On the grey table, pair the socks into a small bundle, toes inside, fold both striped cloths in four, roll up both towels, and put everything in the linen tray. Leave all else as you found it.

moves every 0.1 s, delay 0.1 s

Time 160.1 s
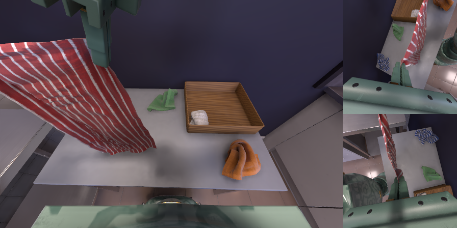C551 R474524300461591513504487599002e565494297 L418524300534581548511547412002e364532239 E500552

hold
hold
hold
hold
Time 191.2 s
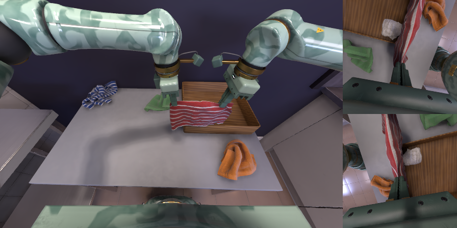C551 R549578325484599500502501600002e618529287 L506577326515599499499500400002e427517308 E500552

B500452500
B500448500
B500447500
B500449500
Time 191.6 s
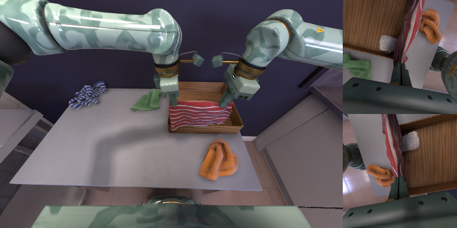C551 R548578325484599500502501600002e616529287 L506578326515599500499500400002e425517308 E500552

B500453500
B500460500
B500469500
B500479500
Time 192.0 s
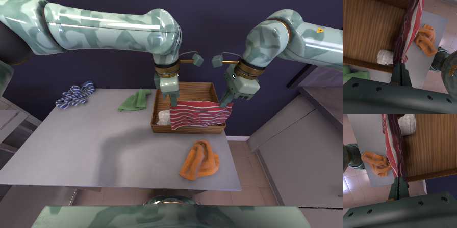C551 R548578325483599500502501600002e616529287 L506578326515599500499500400002e426517308 E500552

B500490500
hold
hold
hold
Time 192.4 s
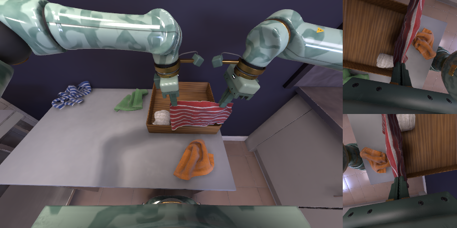C551 R548578325484599500502501600002e619529287 L506578326515599500499500400002e428517308 E500552

hold
hold
hold
hold
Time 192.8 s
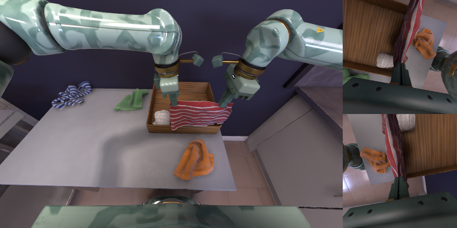C551 R548578325484599500502501600002e619529287 L506578326515599499499500400002e428517308 E500552

hold
hold
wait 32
R499501509501500500500 L499501508501500500500
R499502518503500500500 L498502518503500500500
